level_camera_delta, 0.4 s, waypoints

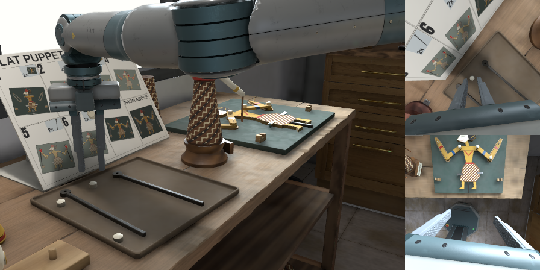R 398 79 1134, 0 100 0, 65 0 76, 128. L -226 309 761, 0 100 0, 97 0 22, 28. Base. Camera 365, 0 31 95, 100 0 0

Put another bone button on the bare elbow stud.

L498536499500500500500 B500500500
